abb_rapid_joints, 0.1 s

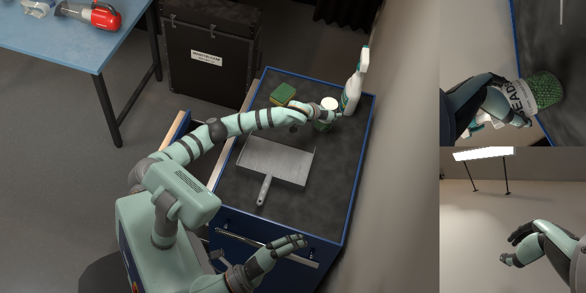R joints 145 102 -42 136 95 -106 103, 276 -245 1477, 99 1 -17, 17 -8 98, 27, tips 13 20 104, 18 59 105, 4 59 105. L joints 79 41 -34 61 47 -65 -14, 788 279 1041, 57 60 -57, -73 69 0, 68, tips 13 0 105, 18 -81 106, 3 -80 106. Torso joints 197. Camera 0 -473 2280, 24 51 -82, 91 -42 1
T_ROB_R: MoveAbsJ [145.2,102.4,-42.4,135.9,95.3,-105.5,102.8], vmax, fine, tool0;
T_ROB_R: g_MoveTo 26.9;
T_ROB_R: Set_thumb [12.8,19.5,104.3];
T_ROB_R: Set_index [17.6,58.8,105.2];
T_ROB_R: Set_middle [3.6,59.2,105.4];
T_ROB_L: MoveAbsJ [79.0,40.7,-34.1,61.1,46.8,-64.7,-13.8], vmax, fine, tool0;
T_ROB_L: g_MoveTo 67.9;
T_ROB_L: Set_thumb [12.7,0.0,105.1];
T_ROB_L: Set_index [17.8,-80.7,105.7];
T_ROB_L: Set_middle [3.4,-80.2,105.6];
Set_torso [196.6];

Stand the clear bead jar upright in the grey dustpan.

T_ROB_R: MoveAbsJ [145.2,102.4,-42.4,135.9,95.3,-105.5,102.7], vmax, fine, tool0;
T_ROB_R: g_MoveTo 27.0;
T_ROB_R: Set_thumb [12.9,19.4,104.3];
T_ROB_R: Set_index [17.6,59.0,105.2];
T_ROB_R: Set_middle [3.6,59.0,105.9];
T_ROB_L: MoveAbsJ [79.1,40.7,-34.1,61.0,46.8,-64.7,-13.9], vmax, fine, tool0;
T_ROB_L: g_MoveTo 48.4;
T_ROB_L: Set_thumb [14.7,-34.0,103.1];
T_ROB_L: Set_index [16.8,-56.7,106.7];
T_ROB_L: Set_middle [3.4,-70.2,105.6];
